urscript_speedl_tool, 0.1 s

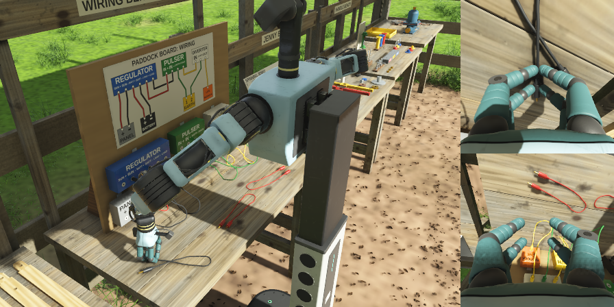R 187 755 1603, -6 100 2, -41 -1 -91, 36, tips 19 -26 131, 19 26 131, -19 26 131, -19 -26 131. L -292 975 1000, 0 100 0, -19 0 -98, 0, tips 19 10 128, 19 -6 127, -19 -11 129, -19 10 129. Base. Camera 992, -1 49 87, 100 2 0

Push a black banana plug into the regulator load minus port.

speedl(in_tool([0.002, -0.003, 0.001, 0.00, 0.00, 0.00]), a=5) # right
rq_move(173) # right
set_thumb([0.000, 0.000, 0.000]) # right
set_index([0.000, 0.000, 0.000]) # right
set_middle([0.000, 0.000, 0.000]) # right
set_ring([0.000, 0.000, 0.000]) # right
speedl(in_tool([0.001, -0.001, 0.008, 0.00, 0.00, 0.00]), a=5) # left
rq_move(243) # left
set_thumb([0.000, -0.027, -0.002]) # left
set_index([0.000, 0.032, 0.003]) # left
set_middle([0.000, 0.000, 0.000]) # left
set_ring([0.000, 0.000, 0.000]) # left
set_base([0.000, 0.000, 0.00])
